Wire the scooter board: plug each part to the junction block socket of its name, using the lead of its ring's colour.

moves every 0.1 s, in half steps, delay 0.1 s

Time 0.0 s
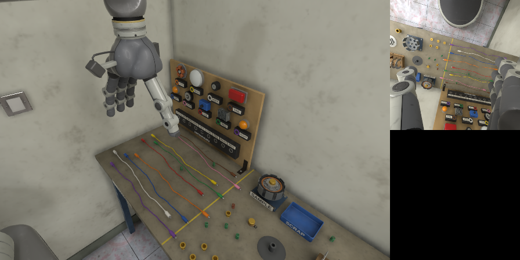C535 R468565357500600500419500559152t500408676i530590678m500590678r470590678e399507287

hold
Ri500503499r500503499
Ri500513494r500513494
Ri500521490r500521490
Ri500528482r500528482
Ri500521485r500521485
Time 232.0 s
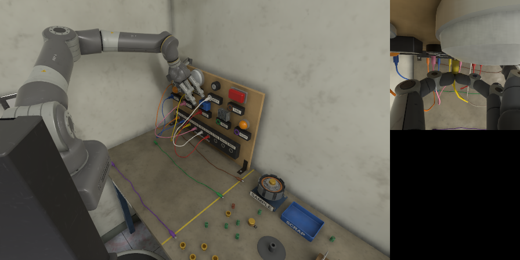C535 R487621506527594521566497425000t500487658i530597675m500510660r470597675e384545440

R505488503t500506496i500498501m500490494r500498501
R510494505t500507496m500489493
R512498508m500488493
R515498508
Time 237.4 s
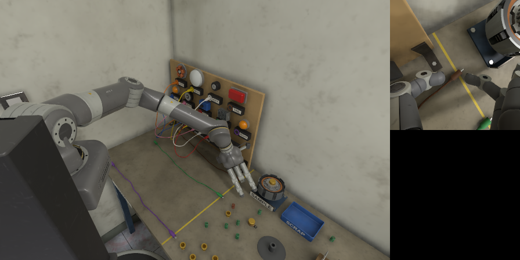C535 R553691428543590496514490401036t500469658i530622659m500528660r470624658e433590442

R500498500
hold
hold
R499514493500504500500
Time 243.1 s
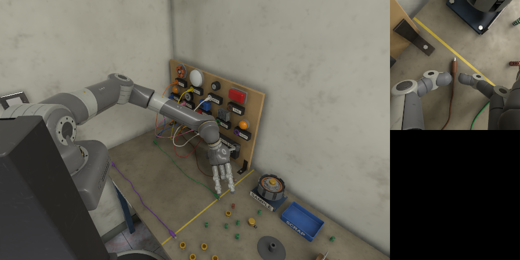C535 R539692426539590482480490403011t500481658i530624657m500515660r470624657e423587444

Rt500501499i500499501m500497499r500499501
Rt500502500i500500499m500499500r500501500
R500500500500500503500t500501499i500499501m500497499r500499501
R497504500502500511500t500501500i500501499m500501500r500500499
R493508501504502520500m500501501
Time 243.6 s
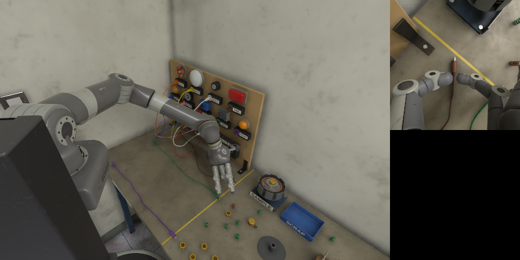C535 R539692426536592483480490403005t500484657i530624657m500512659r470622659e425586444

R493510501505502527500r500504497
R493512501504500526500r500505496
R497516500503500516500
R500520500r500501499
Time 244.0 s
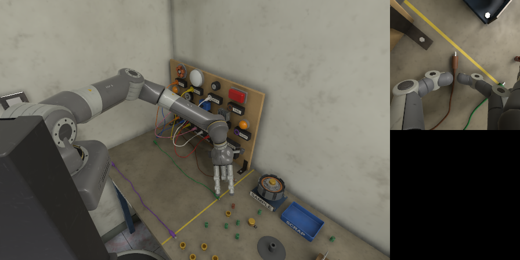C535 R537694426521597485481489402006t500484658i530625657m500514660r470624657e434582443

R503518500
R507514499
R510510496
R511506498
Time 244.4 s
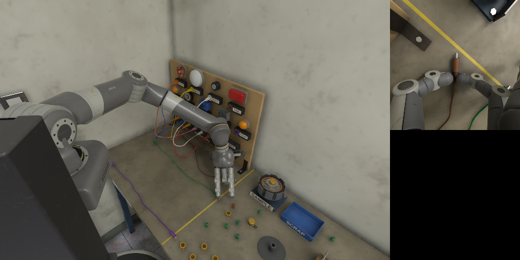C535 R538698426520597485481489402006t500484657i530625657m500514660r470625657e438584442

R509504498
R504502499
Rt500499502
Rt500503501m500496500
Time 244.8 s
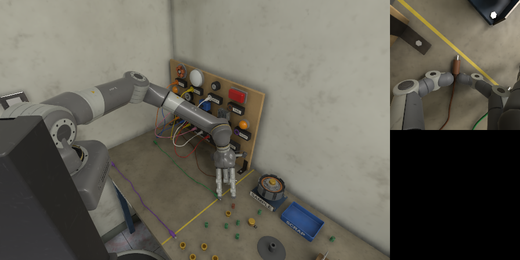C535 R540698426520597485481489402005t500485657i530625657m500514660r470625656e439584441

Rt500504501m500495500
Rt500499501m500498500
Rt500501499i500498501m500497497r500497502
Ri500494505m500496497r500494505
